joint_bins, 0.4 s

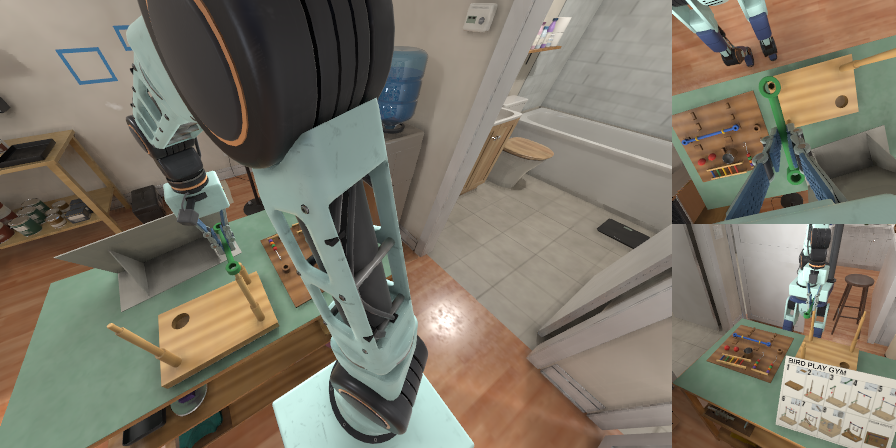R joints -28 12 -9 105 1 63 -162, 441 153 321, 1 -1 -100, -2 100 -1, 12. Torso joints 411. Base. Camera -10 94 750, 61 -36 -70, -50 -87 0

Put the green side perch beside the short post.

129 130 128 131 128 123 127 0 128 128 128 128
